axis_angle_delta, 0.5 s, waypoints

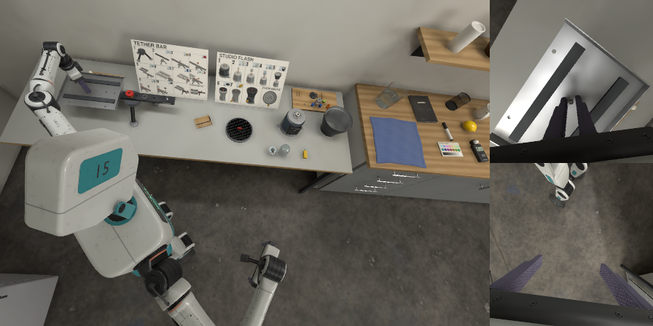R 329 -430 253, 0 0 -100, 90 43 0, 128. L 169 815 141, 0 0 -100, -5 100 0, 19. Base. Camera 234 -269 1218, 31 20 -93, 77 -63 12

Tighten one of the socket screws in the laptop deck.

left position: 0.0 0.0 0.0; rotation: 0.00 0.00 1.00 61.4
base: 0.0 0.0 0.0
